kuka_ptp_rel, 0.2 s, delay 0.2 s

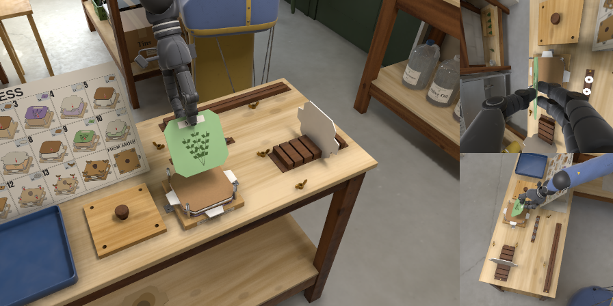R joints 128 45 -123 107 -55 1 -43, 886 -258 1077, 50 13 -86, -83 -22 -52, 0, tips 0 -10 176, 15 9 178, -15 10 178. Torso joints 603. Base. Camera 1572 -300 1626, -70 14 -70, 20 98 0

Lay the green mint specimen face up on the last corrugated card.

PTP_REL {A1 -1.49, A2 -0.15, A3 -0.36, A4 -0.31, A5 1.18, A6 -1.15, A7 -0.37}
